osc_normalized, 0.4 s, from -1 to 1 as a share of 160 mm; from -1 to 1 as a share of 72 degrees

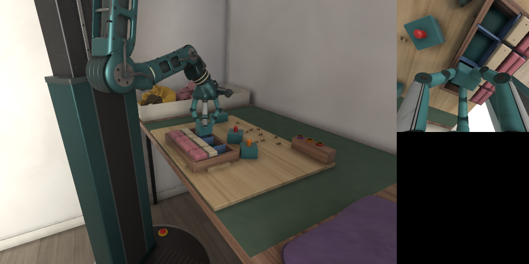R 148 223 97, 0 0 -100, -59 -81 0, 36, tips 0 -25 152, 24 14 152, -23 13 152. Base. Camera 488 -470 374, -44 82 -37, 89 46 -2

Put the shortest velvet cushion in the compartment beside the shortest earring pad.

[0.001, -0.001, -0.137, 0.000, 0.000, 0.000, 0.71, 0.000, 0.000, 0.000, 0.000, 0.000, 0.000, 0.010, -0.004, -0.003, 0.000, 0.000, 0.000]
